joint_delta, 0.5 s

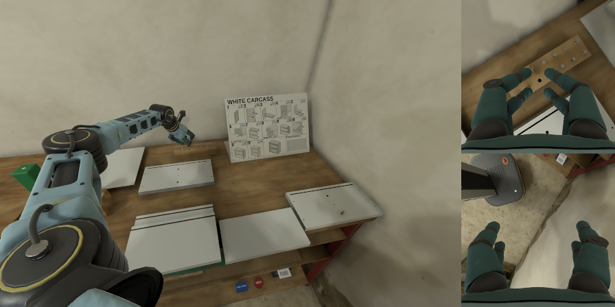R joints 108 70 -92 133 -75 97 -103, 345 -226 192, 0 0 -100, 97 -24 0, 112, tips 19 -66 131, 19 66 131, -19 66 131, -19 -66 131. L joints 87 76 -96 61 -87 50 -91, 556 640 94, 50 15 -85, 26 -97 -2, 18, tips 19 17 131, 19 -17 131, -19 -17 131, -19 18 131. Torso joints 685. Base. Head 37 38. Camera 122 53 558, 63 47 -61, 60 -80 0

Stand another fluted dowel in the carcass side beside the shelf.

R500500500500500500500500t500500500i500500500m500501500r500500500 L473519510481545445456499t500499500i500501500m500500500r500500500 B500500500
